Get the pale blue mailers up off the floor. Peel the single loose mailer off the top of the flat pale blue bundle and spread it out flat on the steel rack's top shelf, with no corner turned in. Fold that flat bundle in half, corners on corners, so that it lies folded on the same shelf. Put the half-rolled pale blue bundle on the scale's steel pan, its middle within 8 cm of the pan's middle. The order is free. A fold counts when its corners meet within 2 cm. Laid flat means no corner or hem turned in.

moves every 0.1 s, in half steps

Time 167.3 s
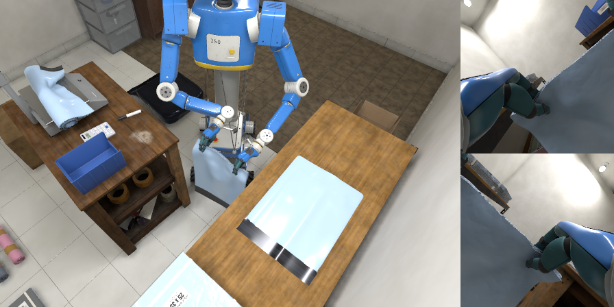C556 R469805461458574448453433442007t515527625i522550626m508550626e424763522 L510805428458574448547567558008t518474626i522452625m507451626e588763531

hold
hold
hold
hold
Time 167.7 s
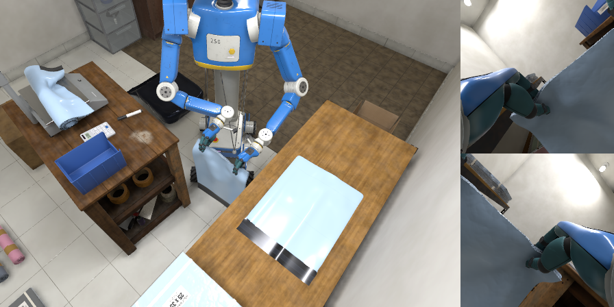C556 R469805461458575448453433442007t515527625i522550626m508549626e423763522 L510805428458574448547567558008t518474626i522452625m507451626e587764532

hold
hold
hold
hold
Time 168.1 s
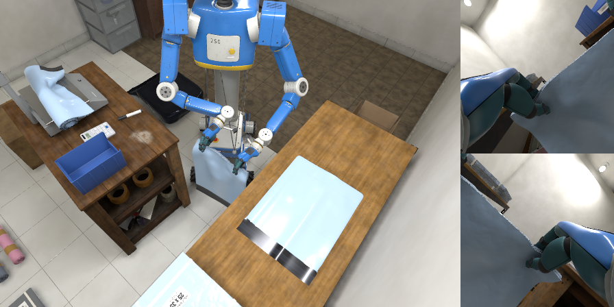C556 R469805461458575448453433442007t515527625i522550626m508550626e423763522 L510805428458574448547567558008t518474626i522452625m507451626e587764532

hold
hold
hold
hold
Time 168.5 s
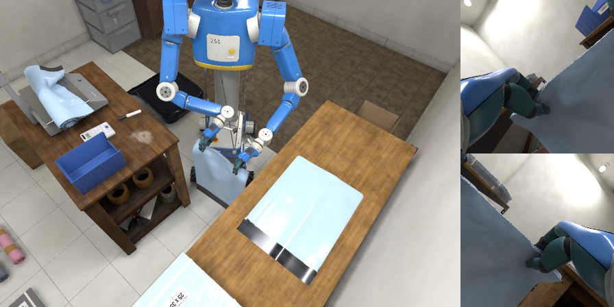C556 R469805461458575448453433442007t515527625i522550626m508550626e423763522 L510805428458574448547567558008t518474626i522452625m507451626e587763532

hold
hold
hold
hold
